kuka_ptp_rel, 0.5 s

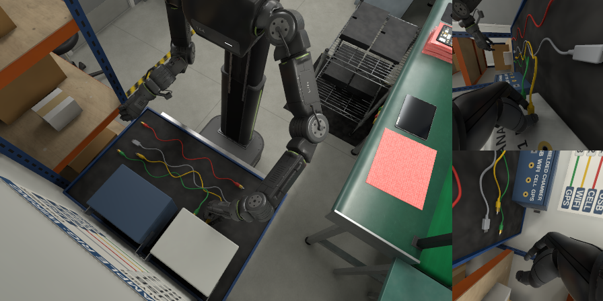R joints 0 -1 -27 124 -45 -76 -27, 471 -158 135, 35 -74 -57, 91 42 0, 13, tips 13 22 105, 13 57 106, 5 37 63, -8 34 56, -18 33 50. L joints 31 46 -31 68 107 -54 -135, 600 308 58, 74 -13 -66, 17 99 0, 1, tips 17 -31 104, 14 -50 107, 6 -38 53, -9 -36 47, -18 -35 42. Torso joints 916. Base. Camera 718 435 958, -37 -23 -90, -57 82 3

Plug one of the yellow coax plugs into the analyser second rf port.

R: PTP_REL {A1 -0.33, A2 0.09, A3 -0.14, A4 0.52, A5 -0.17, A6 -0.08, A7 -0.02}
L: PTP_REL {A1 -1.97, A2 4.41, A3 -1.02, A4 8.05, A5 -2.38, A6 2.92, A7 10.70}
L: GRIP(13.0)
L: SET_thumb({thumb_x -0.4, thumb_y 12.9, thumb_z 1.3})
L: SET_index({index_x -1.0, index_y -14.6, index_z 0.0})
L: SET_middle({middle_x 0.0, middle_y 0.5, middle_z 3.1})
L: SET_ring({ring_x 0.3, ring_y 0.8, ring_z 2.1})
L: SET_little({little_x 0.0, little_y 0.7, little_z 1.0})
SET_base({forward 0.0, left -0.1, turn_left -0.05})
